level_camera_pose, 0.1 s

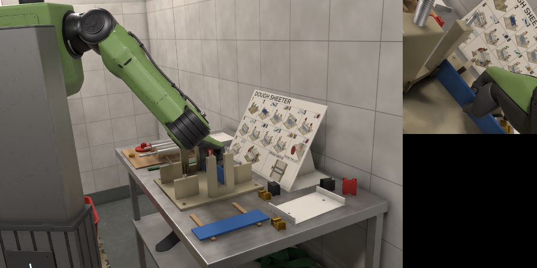R 12 485 1192, 9 98 -20, 82 4 57, 2, tips 16 36 124, 21 53 125, 5 52 125, -13 48 122. Base. Camera 533, -2 28 96, 100 6 0
R503621548509598480582504557002t500500500i500500500m500500500r500500500 B500500500

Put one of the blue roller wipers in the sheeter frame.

R503622548509598480582504557000t500513496i500491497m499498499r501499499
